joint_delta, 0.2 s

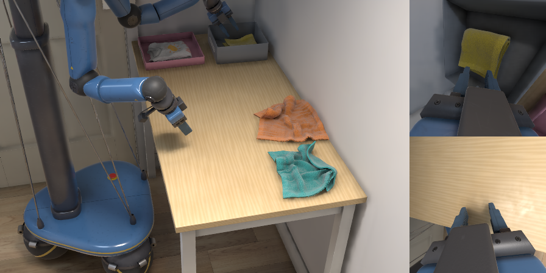R joints 47 -14 125 33 -106 -51, 348 -334 80, 41 32 -85, 30 -93 -21, 50. L joints 11 19 87 6 -74 -100, 663 306 89, 55 1 -84, -84 -1 -55, 38. Torso joints 667. Base. Camera 147 -1751 1093, 15 79 -60, 98 -19 0

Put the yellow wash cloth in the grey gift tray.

L501505531497443504500 B500500500
